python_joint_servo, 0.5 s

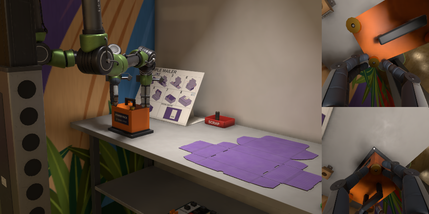R joints -18 -4 99 19 -61 149, 466 -64 945, -2 -1 -100, -71 -70 2, 30, tips 0 -24 145, 12 23 147, -12 23 146. L joints -17 -5 100 39 -103 82, 380 62 944, 0 0 -100, -52 -86 0, 30, tips 0 24 145, 12 -24 146, -12 -23 147. Torso joints 813. Base. Camera -584 -1236 1285, 68 70 -22, 72 -70 1
right.servo_j([-0.313, -0.074, 1.733, 0.335, -1.057, 2.601])
right.gripper.move(0.030)
right.move_thumb(0.000, -0.024, 0.145)
right.move_index(0.012, 0.023, 0.147)
right.move_middle(-0.012, 0.023, 0.146)
left.servo_j([-0.289, -0.088, 1.741, 0.687, -1.795, 1.426])
left.gripper.move(0.030)
left.move_thumb(0.000, 0.024, 0.145)
left.move_index(0.012, -0.024, 0.146)
left.move_middle(-0.012, -0.023, 0.147)
torso.move(0.813)
base.move(0.000, 0.000, 0.000)

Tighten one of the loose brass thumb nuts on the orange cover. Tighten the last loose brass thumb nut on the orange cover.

right.servo_j([-0.313, -0.073, 1.731, 0.335, -1.058, 2.601])
right.gripper.move(0.031)
right.move_thumb(0.000, -0.025, 0.145)
right.move_index(0.012, 0.023, 0.146)
left.servo_j([-0.355, -0.261, 1.898, 0.476, -1.109, 2.349])
left.gripper.move(0.020)
left.move_thumb(0.000, 0.020, 0.145)
left.move_index(0.012, -0.019, 0.146)
left.move_middle(-0.012, -0.017, 0.147)
